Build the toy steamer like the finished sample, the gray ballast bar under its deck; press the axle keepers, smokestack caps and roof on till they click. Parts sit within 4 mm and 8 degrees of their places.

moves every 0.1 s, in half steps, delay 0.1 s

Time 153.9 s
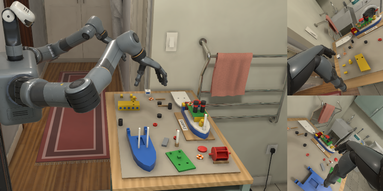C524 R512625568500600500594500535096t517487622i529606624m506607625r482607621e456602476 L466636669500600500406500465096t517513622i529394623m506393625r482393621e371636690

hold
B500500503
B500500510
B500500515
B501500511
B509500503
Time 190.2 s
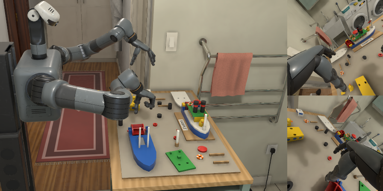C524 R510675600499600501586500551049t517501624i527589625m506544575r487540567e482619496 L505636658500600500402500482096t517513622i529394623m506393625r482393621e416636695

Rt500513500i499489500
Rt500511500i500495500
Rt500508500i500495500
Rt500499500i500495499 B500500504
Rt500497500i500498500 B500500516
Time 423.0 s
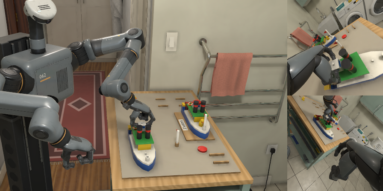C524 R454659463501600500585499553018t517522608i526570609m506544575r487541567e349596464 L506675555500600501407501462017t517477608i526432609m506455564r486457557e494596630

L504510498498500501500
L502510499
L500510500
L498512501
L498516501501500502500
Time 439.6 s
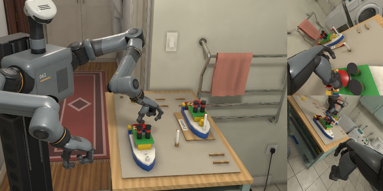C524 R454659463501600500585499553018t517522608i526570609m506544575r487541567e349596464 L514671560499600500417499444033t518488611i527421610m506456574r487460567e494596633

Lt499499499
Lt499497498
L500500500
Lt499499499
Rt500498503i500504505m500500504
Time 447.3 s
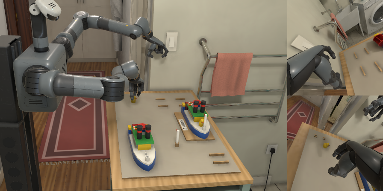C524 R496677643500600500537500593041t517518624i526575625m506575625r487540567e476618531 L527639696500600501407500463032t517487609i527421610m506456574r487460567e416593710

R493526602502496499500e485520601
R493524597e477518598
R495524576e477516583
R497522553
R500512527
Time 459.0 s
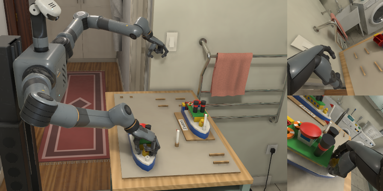C524 R511688528502600500600498510037t517519624i526573625m506572624r487540566e425609465 L527639696500600500407500463032t517487609i527421610m506456574r487460567e415593710

R500462500
R499450498
R521454503t499501500e507480505
R559472511501500502500
R586488515501498502500t500505500i499494500m500495500
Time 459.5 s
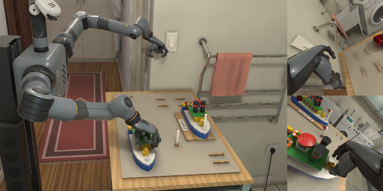C524 R513678528502600500600498509036t517520624i526573625m506572624r487540567e424605465 L527639696500600500407500463032t517487609i527421610m506456574r487460567e416593710

R592494519
R588490530t500505500m500496500
R577488542499498498500i500498499
R564488557t500506499i500497499m500497499r500500498
R553488572t500501500i500501500m500499500r500500501e566510552
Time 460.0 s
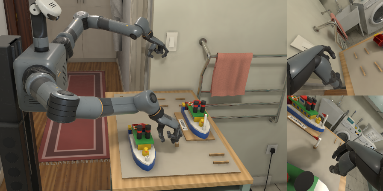C524 R536675535500600500599500511025t517526624i525566625m506568624r487540567e443611474 L528639696500600501407500463032t517487609i527421610m506456574r487460567e415593710

R542492580500500500500r500500501
R532492582500498500500r500500501
R522496572m500501500
R515500553t500499500
R509504531
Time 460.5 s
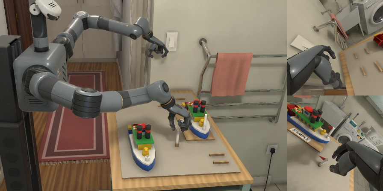C524 R547673556500600500599500512023t517527623i525567625m506567624r487540567e459614488 L527639697500600500407500463032t517487609i527421610m506456574r487460567e415593710

hold
R501500502
hold
hold
R496520500
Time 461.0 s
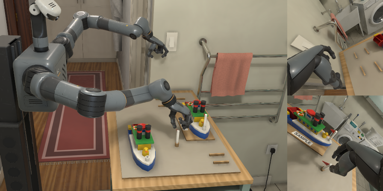C524 R549674560500600500599500512025t517526623i525567625m506567624r487540567e461615491 L527639696500600500407500463032t517487609i527421610m506456574r487460567e415593710

R495540498
R496548500e501516502
R498548501e505516506
R500546500
R499538498
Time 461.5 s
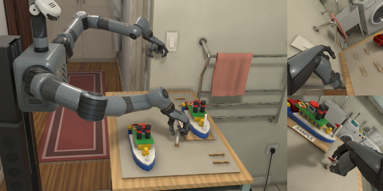C524 R548685560500600500599500512025t517526623i525567625m506567624r487540567e461619491 L527639696500600500407500463032t517487609i527421610m506456574r487460567e416593710

R498522501499500498500
R500506500
hold
Rt500503500i500497500m500498500
Rt500505500i500495500m500495500
Ri500495500
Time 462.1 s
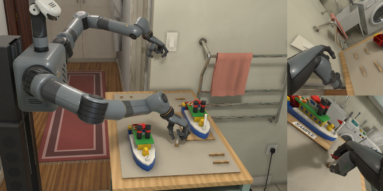C524 R548689560501600500599499512024t517527623i525567625m506567624r487540567e462622491 L527639696500600500407500463032t517487609i527421610m506456574r487460567e416593710

Rt500504500i500495500m500495500
Rt500504500i500495500m500495500
Rt500504500i499495500m500495500
Rt500504500i499494500m500495500
Rt500504500i499494500m500495500
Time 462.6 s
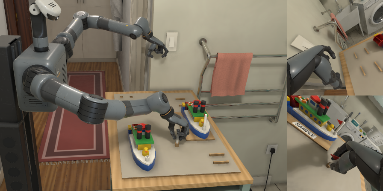C524 R548689560501600500599499512008t517534624i525559625m506559625r487540567e462622491 L527639696500600500407500463032t517487609i527421610m506456574r487460567e415593710

Rt500499500i500497500m500495500
Rt501504499i500498499m500499499r500500499
Rt501507498r500500497
Rt501507498
Rt500506498i500496499m500497499r500500497
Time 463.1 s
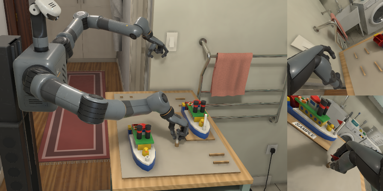C524 R548689560501600500599499512005t517535624i524556625m506556625r487540566e462622491 L527639696500600500407500463032t517487609i527421610m506456574r487460567e415593710

Rt500505499r500500497
hold
R500496500
R500476500t501506499r500501498
R496456496
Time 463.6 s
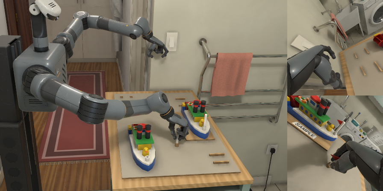C524 R548688560501600500599499512004t517535624i524555625m506556625r487540562e462622491 L527639696500600500407500463032t517487609i527421610m506456574r487460567e415593710

R474458470t501506498
R451468442
R440470429500498500500e439464436
R439472427498496501500
R441472431
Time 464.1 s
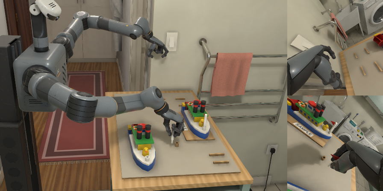C524 R539678549502600500599498513004t517535624i524555625m506556625r487541560e452614481 L527639697500600500407500463032t517487609i527421610m506456574r487460567e415593710

R442470433499498503500
R441472431499498503500
R440472429498498501500
R441474431
R446476435499498503500
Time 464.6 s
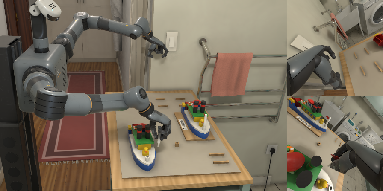C524 R523671530502600498599499515004t517535624i524555625m506556625r487541560e430605468 L527639697500600500407500463032t517487609i527421610m506456574r487460567e416593710

R456482448499496503500
R471490463
R486498480
R496500493500500500500
R500500500
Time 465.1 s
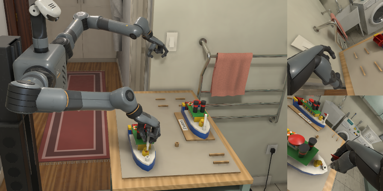C524 R512667518501600498599499517004t517535624i524555625m506556625r487541560e414599465 L527639696500600500407500463032t517487609i527421610m506456574r487460567e416593710

hold
R500502500e504490500 Le500488500
R499512498502500499500
R499524498504500496500
R499530498506500495500
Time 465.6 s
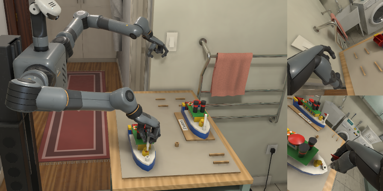C524 R512667518502600498599499517004t517535624i524555625m506556625r487541560e414598465 L527639697500600500407500463032t517487609i527421610m506456574r487460567e415592710

R500526500504500496500
R500514500504500498500
R500504500502500499500
hold
hold
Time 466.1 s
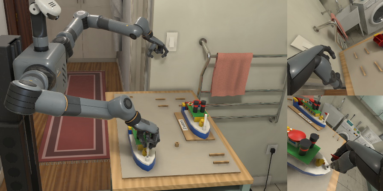C524 R512673518505600502598495517004t517535624i524555625m506556625r487541560e414599464 L527639696500600500407500463032t517487609i527421610m506456574r487460567e415592710

hold
R499504498
R499508498
R499508498
R497508499
R498508501
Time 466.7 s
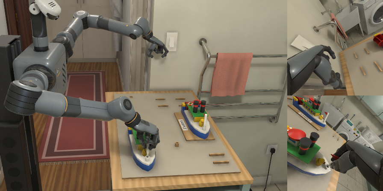C524 R512674518505600502598495517004t517535624i524555625m506556625r487541560e414599464 L527639696500600500407500463032t517487609i527421610m506456574r487460567e415592710

R500506500
R500506500
R500508500
R500510500
R498510501
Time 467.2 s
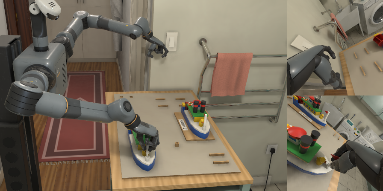C524 R512676518505600502598495517004t517535624i524555625m506556625r487541560e415600464 L527639696500600500407500463032t517487609i527421610m506456574r487460567e415592710

R498510501
R500508500
R500508500
R500508500
hold
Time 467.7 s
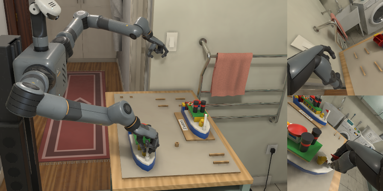C524 R512679518505600502598495517004t517535624i524555625m506556625r487541560e415601464 L527639696500600500407500463032t517487609i527421610m506456574r487460567e415592710

R500502500
hold
hold
R500500500
hold
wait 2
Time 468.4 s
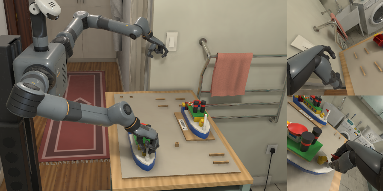C524 R512679518505600502598495517004t517536623i524555625m506556625r487541560e416601464 L527639696500600500407500463032t517487609i527421610m506456574r487460567e415592710

hold
hold
Rt500503499i500498499m500498499
Rt500501500i500499500m500499500
Rt500499500i500501500m500501500
Rt500499500i500502500m500502500
Rt500499500
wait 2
